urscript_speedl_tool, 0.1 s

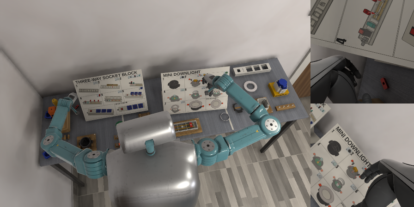R 244 1215 785, 0 100 0, -28 -1 96, 72, tips 15 3 125, 21 90 126, 4 91 125. L -609 1422 827, -39 92 12, -27 1 -96, 25, tips 16 -19 107, 17 -75 108, 6 -44 74. Base. Camera 1498, -4 87 49, 100 4 0

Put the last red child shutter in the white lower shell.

speedl(in_tool([0.000, 0.000, 0.000, 0.00, 0.00, 0.00]), a=5) # right
rq_move(62) # right
set_thumb([0.000, 0.000, 0.000]) # right
set_index([0.000, 0.000, 0.000]) # right
set_middle([0.000, 0.000, 0.000]) # right
speedl(in_tool([0.037, 0.002, 0.085, -0.04, -0.04, 0.07]), a=5) # left
rq_move(188) # left
set_thumb([0.000, 0.000, 0.000]) # left
set_index([0.000, 0.000, 0.000]) # left
set_middle([0.000, 0.000, 0.000]) # left
set_base([0.000, 0.000, 0.00])
